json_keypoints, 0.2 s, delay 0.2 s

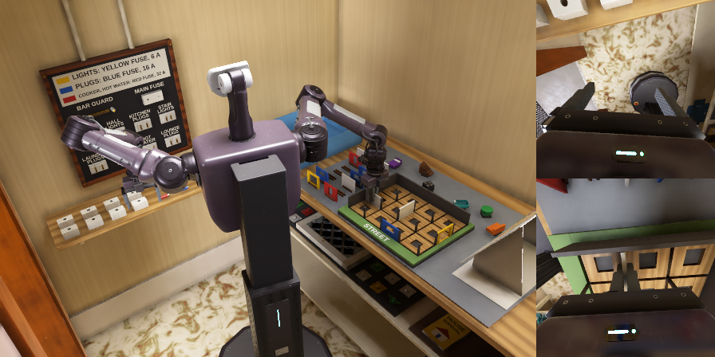R 215 -541 64, 0 0 -100, 28 -96 0, 5. L 443 351 151, 0 0 -100, 0 -100 0, 110. Base. Camera -1098 226 1189, 80 -20 -56, -30 -95 -8
{"right": {"points": [215.1, -541.2, 183.9, 211.6, -528.8, 64.0, 218.6, -553.1, 63.9]}, "left": {"points": [443.2, 351.1, 270.8, 443.0, 286.0, 150.9, 443.0, 416.0, 150.8]}, "base": [0.0, 0.0, 0.000]}

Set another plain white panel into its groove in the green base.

{"right": {"points": [216.3, -541.1, 183.5, 209.2, -517.4, 63.5, 222.9, -564.8, 63.5]}, "left": {"points": [443.2, 351.0, 270.8, 443.1, 285.9, 150.9, 443.1, 415.9, 150.7]}, "base": [-0.1, 0.0, -0.001]}
